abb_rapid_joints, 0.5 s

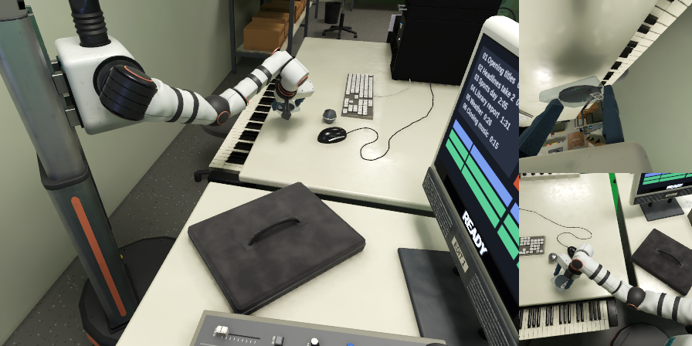R joints 54 -14 61 27 -100 -62, 579 17 82, 10 60 -79, -99 16 0, 79. Torso joints 655. Camera -50 -908 641, 41 68 -61, 86 -52 0
MoveAbsJ [53.6,-14.3,60.5,27.1,-99.7,-61.8], vmax, fine, tool0;
g_MoveTo 78.8;
Set_torso [654.9];

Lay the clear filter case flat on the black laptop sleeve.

MoveAbsJ [52.9,-14.1,59.4,27.0,-98.1,-62.8], vmax, fine, tool0;
g_MoveTo 73.1;
Set_torso [705.1];
